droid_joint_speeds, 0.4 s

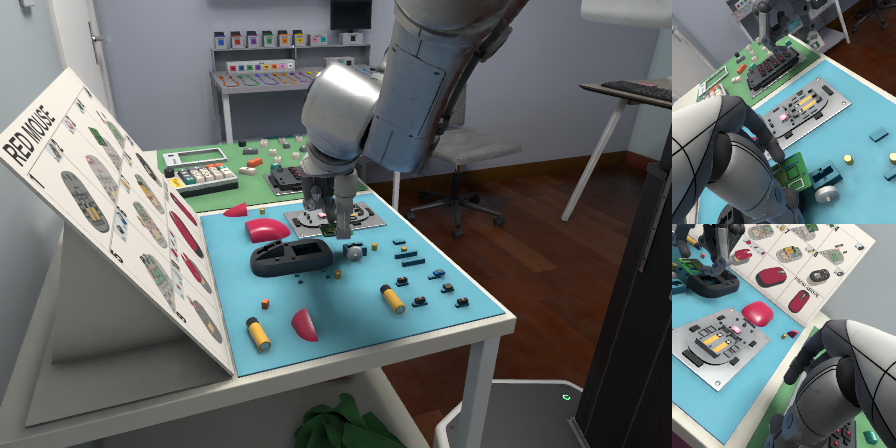R joints 10 53 -55 126 7 -46 47, 476 -173 58, 11 12 -99, 85 50 15, 21, tips 15 25 122, 17 77 124, 7 47 81, -11 43 72. L joints 68 52 -113 111 25 -13 47, 502 87 50, -4 -4 -100, -31 95 -3, 19, tips 16 -26 122, 17 -74 124, 7 -48 70, -11 -45 62. Torso joints 846. Base. Camera 494 720 363, 1 -90 -44, -100 -1 0

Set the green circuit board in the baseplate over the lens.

[0.00, 0.00, 0.00, 0.00, 0.00, 0.00, 0.00, 0.80, 0.000, 0.000, 0.000, 0.000, 0.000, 0.000, 0.000, 0.000, 0.000, 0.000, 0.000, 0.000, -0.01, -0.47, 0.18, -0.27, 0.10, -0.27, 0.19, 0.97, 0.000, 0.000, 0.000, 0.000, 0.000, 0.000, 0.000, 0.000, 0.000, 0.000, 0.000, 0.000, 0.001, 0.000, 0.000, 0.000]
